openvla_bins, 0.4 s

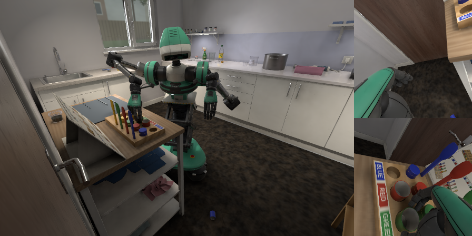R -230 -7 970, 3 89 46, 4 46 -89, 49, tips 15 15 124, 24 79 126, 5 78 125, -10 42 57, -22 41 52. L 183 -31 974, 3 89 46, 23 -46 86, 96, tips 15 12 123, 21 -106 124, 4 -106 125, -13 -107 122, -28 -104 102. Base. Camera 1347, -3 -89 -46

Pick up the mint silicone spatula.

127 89 107 128 128 128 142 128 128 128 127 128 128 128 128 128 128 128 132 128 128 131 128 128 128 128 128 128 255 128 128 128 128 128 128 128 128 128 128 128 128 128 128 128 128 128 128
